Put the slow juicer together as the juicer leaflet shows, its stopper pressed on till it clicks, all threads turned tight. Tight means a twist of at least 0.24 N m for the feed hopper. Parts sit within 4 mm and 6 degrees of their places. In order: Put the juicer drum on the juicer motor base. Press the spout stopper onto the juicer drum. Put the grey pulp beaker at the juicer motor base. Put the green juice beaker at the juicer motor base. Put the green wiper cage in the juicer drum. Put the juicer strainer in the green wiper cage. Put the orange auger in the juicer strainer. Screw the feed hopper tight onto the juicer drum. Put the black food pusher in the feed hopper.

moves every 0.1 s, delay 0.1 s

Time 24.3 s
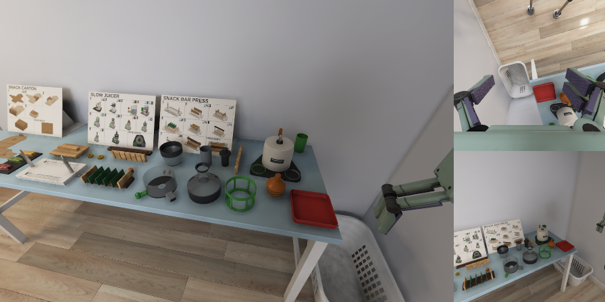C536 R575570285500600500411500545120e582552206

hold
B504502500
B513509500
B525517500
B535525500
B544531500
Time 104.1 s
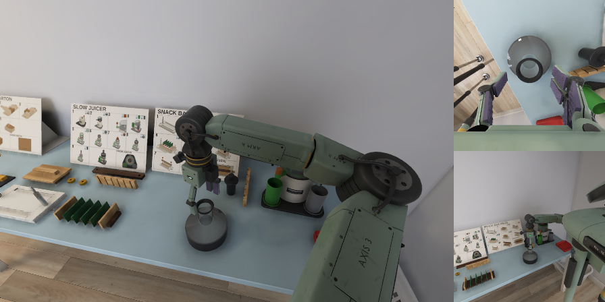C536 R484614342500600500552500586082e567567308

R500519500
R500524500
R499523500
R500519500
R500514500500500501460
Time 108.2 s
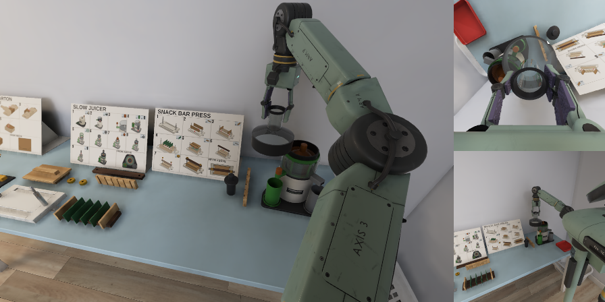C536 R542567388500600502416499555054e555547308

R506496506e491496503
hold
hold
hold
hold
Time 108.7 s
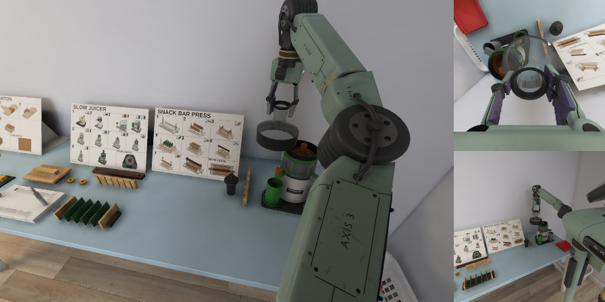C536 R545565391501600503414500551054e551545310

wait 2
R514500498
R529501495
R540501492
R540501491
R536502492
R530503494
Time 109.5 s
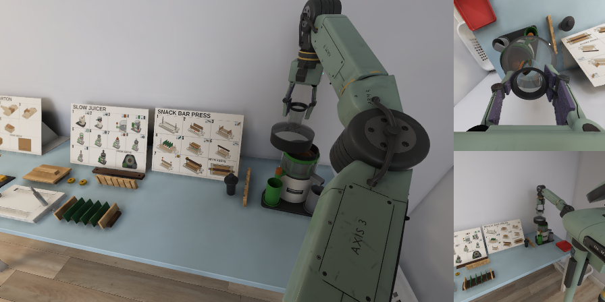C536 R560566389501600503414499551054e556546307

R521506497
R512510499499500500500
R505514500
R502517501498500501500
R501518501
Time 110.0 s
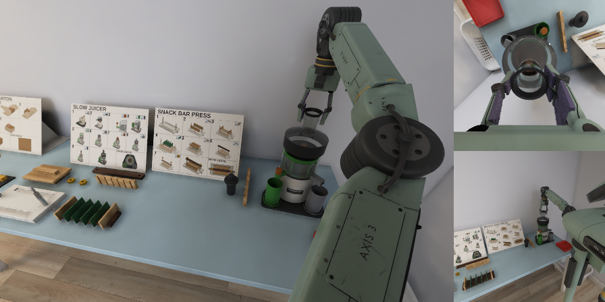C536 R570570387501600502414500551054e561548305

R500519502499500501500
R500516501
R500513500
hold
R500502500
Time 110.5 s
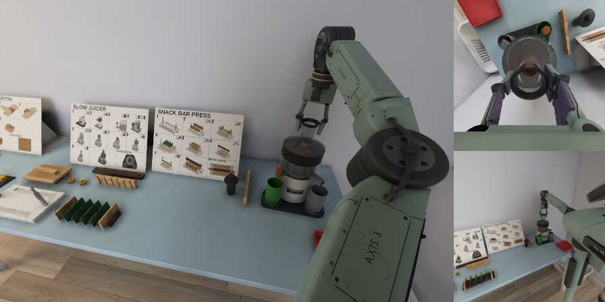C536 R570579387499600500414500551054e564553304

hold
hold
R501502500500508500500
R501502501500519500500
R501502501500534501500
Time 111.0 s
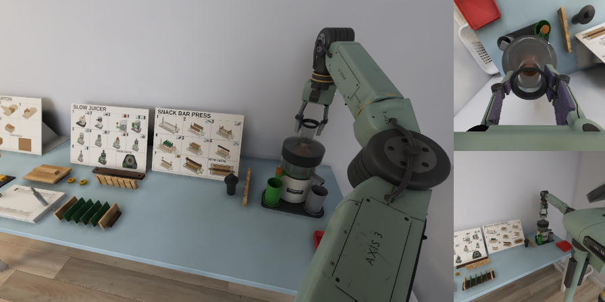C536 R570579388500600500419500558054e565553304

R501502501500548501500
R500502500500554500500
R500502500500556500500
R501502500500557500500
R501502500500555500500
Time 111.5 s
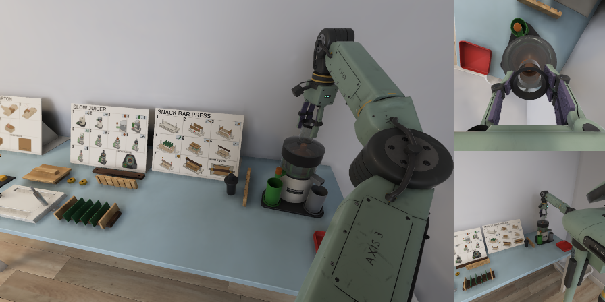C536 R570580388499600500496500600054e565552304

R501502501500556500500
R501502501500557500500
R501502500500556500500
R501502500500557500500
R501502500500557500500
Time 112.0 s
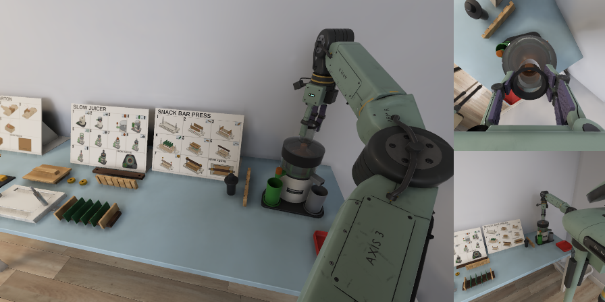C536 R570580388500600501584500555054e565551303

R501502500500556500500
R501502500500556500500
R501502500500555500500
R501502500500556500500
R501502500500556500500
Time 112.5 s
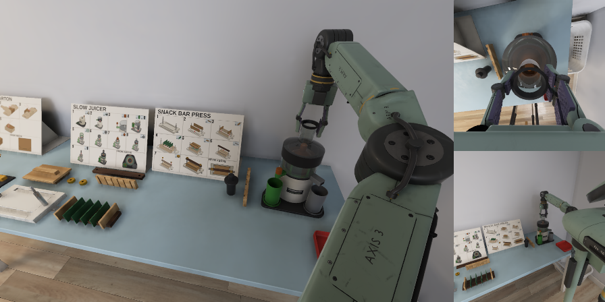C536 R570580388500600500590500457054e564550303

R501502500500557500500
R501502500500555500500
R501502500500555500500
R501502500500556500500
R501502500500554500500
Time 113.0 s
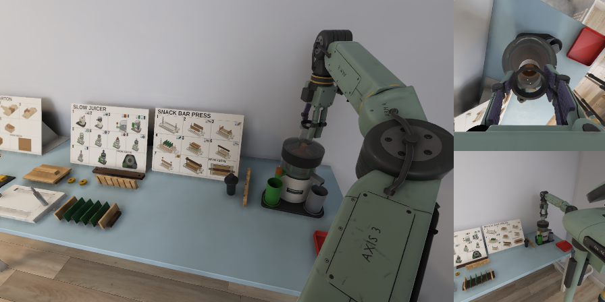C536 R570581388501600500508500400054e563548302

R500502500500550500500
R500502500500540500500
R501502500500529500500
R501501500500517500500
R501501500
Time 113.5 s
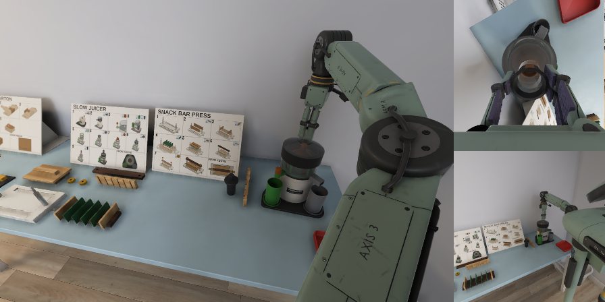C536 R570581388500600499442500419055e563547302

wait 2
R500500500500500500500
R500500500500497500515
hold
R500500500500498500500
hold
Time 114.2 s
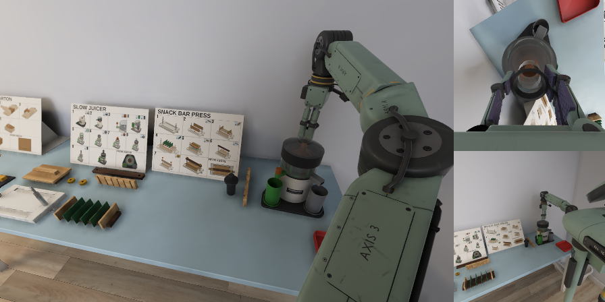C536 R570581388500600499443500418058e563546302

hold
hold
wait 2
R490505504
R480510509
R472514512499497499500
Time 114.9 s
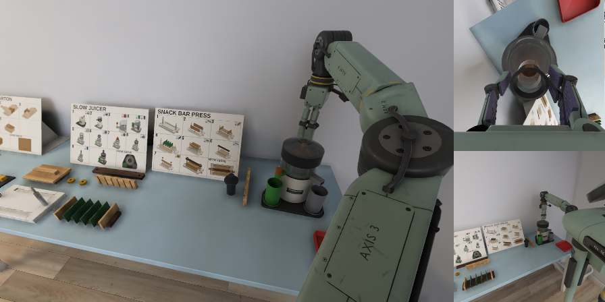C536 R569581388500600499443500418069e562547302

R470515512499494498483
R473513510498489497500
R479511507498485496500
R481510506498482495500
R481510505498482494500
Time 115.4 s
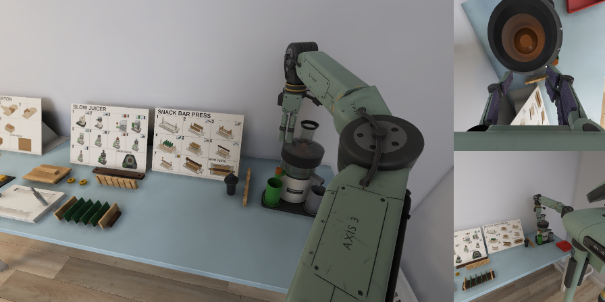C536 R555588394505600497456500410058e557549308

R480509505498482494500
R480509504499482494500
R481510504499482494500
R482509503499483494500
R480510502500482495500
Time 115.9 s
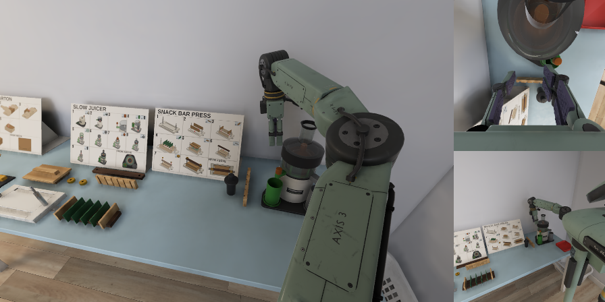C536 R544594396517599498488500401052e554549311

R479510501501482495500
R481509500501482494500
R481509500501483494500
R481510498501483495500e506507500
R480510497501482495500e508510500
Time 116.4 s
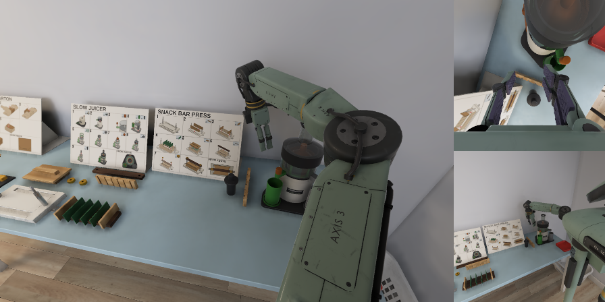C536 R534599397528596506522500402052e553548311

R481510496502482495500e508508499
R481509495503483495500e510510499
R482509494503483495500e510509498
R482510493503483496500
R482510492503482496500e509505495
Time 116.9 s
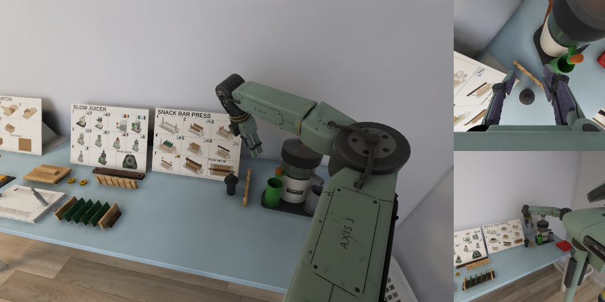C536 R523604394533592520553500415052e558553310

R482509491503482496500e512513497
R482509491504483496500e511513498
R482510492504483496500
R482511492504482497500
R483513492505482497500
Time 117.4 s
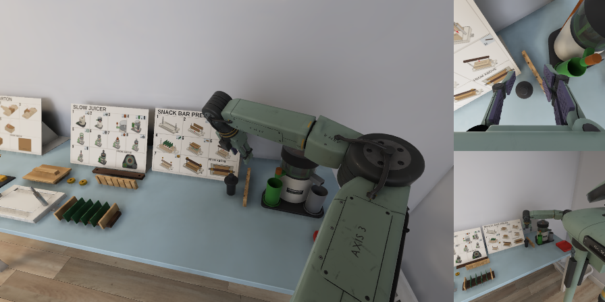C536 R513609390531588537577500436052e563557308

R485514493505482497500
R486515494505483498500
R491515496503488499500
R495515497502494499500
R499510499
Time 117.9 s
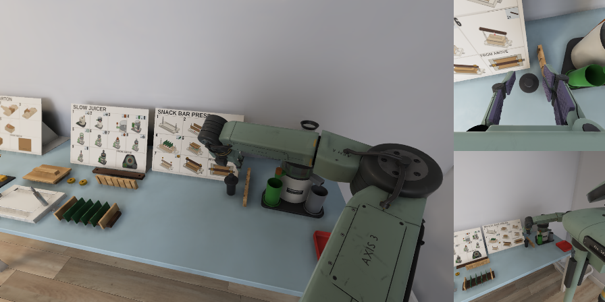C536 R506617387521583552593500463052e568560305

R499503500500499500500
hold
hold
hold
R500508500500500500485
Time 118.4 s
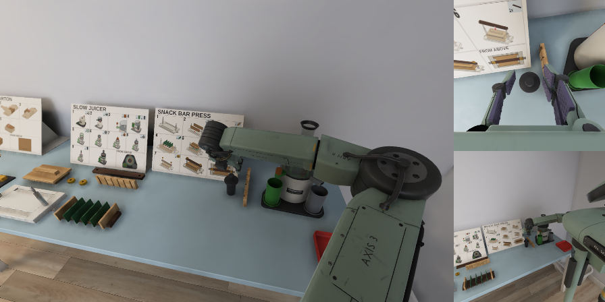C536 R505619386520582553594500465052e569561305

R500516499
R500521499
R500520499
R500516499
R500512500500500501463
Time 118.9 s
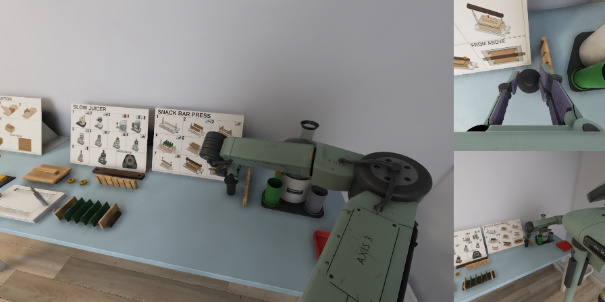C536 R505628386521582553594500465037e569565306

R500508500
R501505500
hold
hold
R503489500
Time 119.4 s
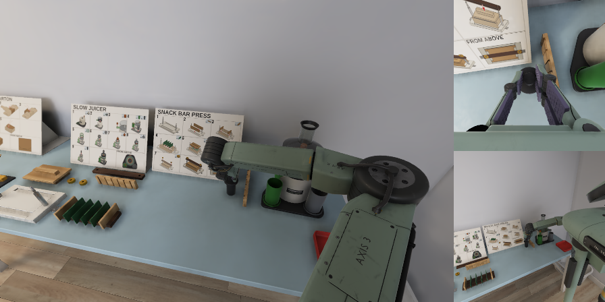C536 R505631386520582553594501465023e569567306

R507475499
R515463498500502499500
R522458496500503500500
R528454496500504500500
R532453495500506500500e513494482
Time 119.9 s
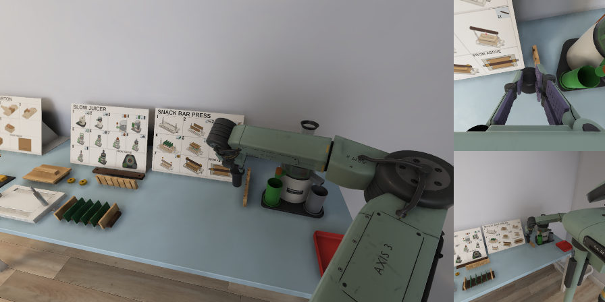C536 R513614385521582553592500462022e572561301

R532455495500507500500e511499485
R533454496500507500500
R533453496500507499500
R533453495500507499500
R533454495500507500500
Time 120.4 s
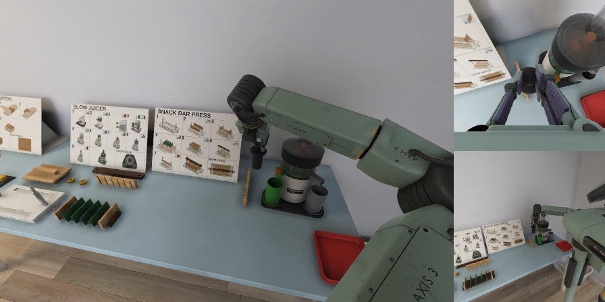C536 R530589382528582550587500451022e577554290

R532455495500507500500
R532454495500507500500
R532455495500506500500
R532455495500506499500e497487492
R530458496500506499500e498497501
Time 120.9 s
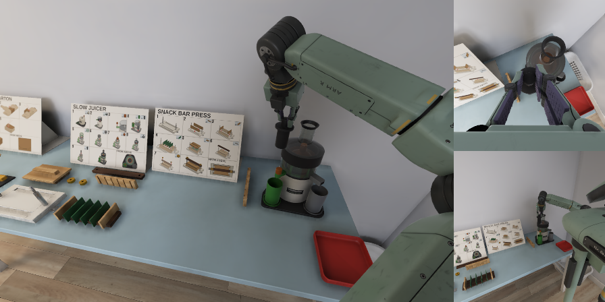C536 R548564379532583546581501441022e577545282

R526463497500506499500e497498503
R522471497500505500500
R516478497
R512483498501502499500
R506491500
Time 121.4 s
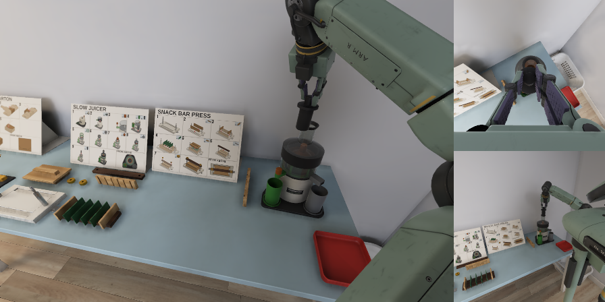C536 R560547377536583543576501435022e575542282

hold
R500500500
hold
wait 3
R508501510
R516502519
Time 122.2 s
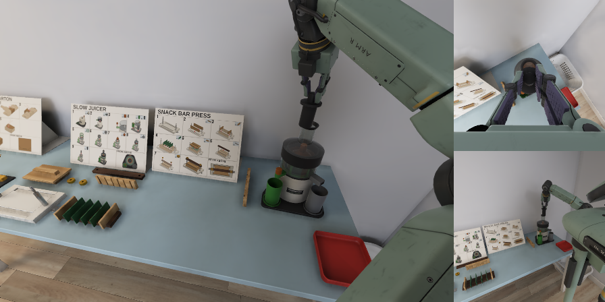C536 R561546377537582543575501434022e575540281

R519504523
R516505520
R511506514
R506509508
R503514503
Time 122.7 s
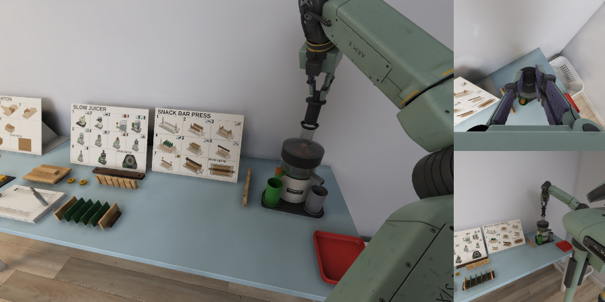C536 R569548387537582543575500434022e573542286

R501518501
R500522500500500501500
R500526500
R500525500
R500522500
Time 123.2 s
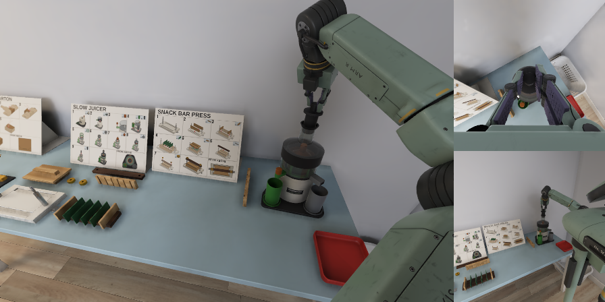C536 R569559388537582543575501434022e577547285

R499518499
R500514499
R500507500
hold
hold
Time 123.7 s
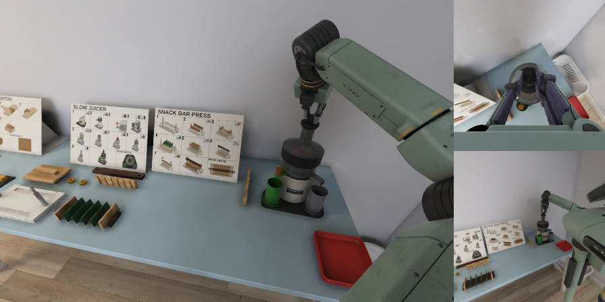C536 R569567387536582543575501434022e580551284

R500501500500500500515
hold
hold
hold
hold
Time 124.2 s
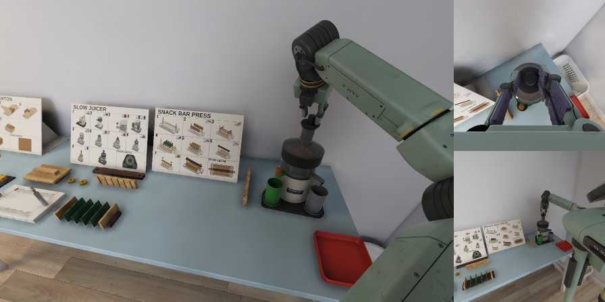C536 R569567387536582543575501434037e580551284

hold
hold
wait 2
R500488500
R498476498500500500533
R489471488e494488499
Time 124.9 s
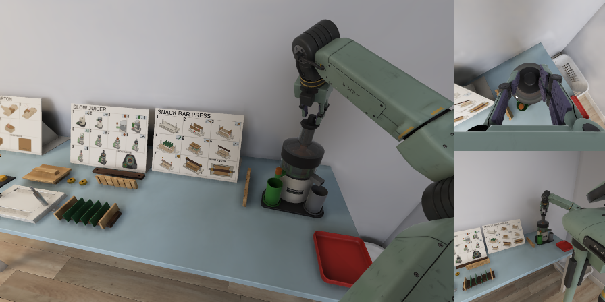C536 R569566387536583543575501434037e579550284

R480475477500500499500
R472483467
R467491461
R467496462
R470497466499500500500
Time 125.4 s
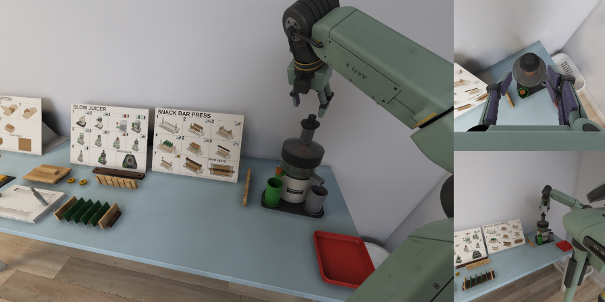C536 R558555374537582544575501434070e579544279

R476498472
R482499478
R490500488
R496500496
hold
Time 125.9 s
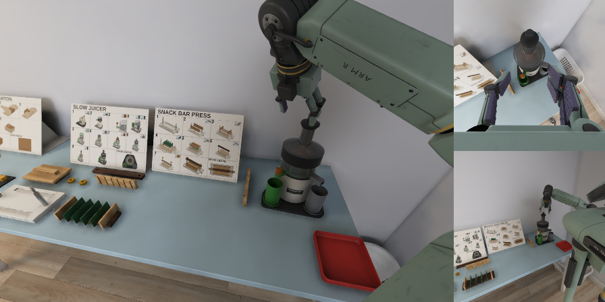C536 R547554361538582544575500434070e579541274

hold
hold
hold
hold
hold
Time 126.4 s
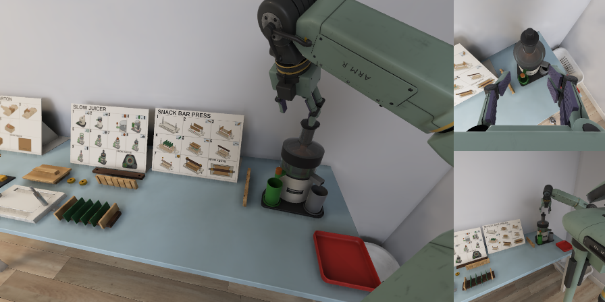C536 R546554361537582543575500434070e579541274

hold
hold
hold
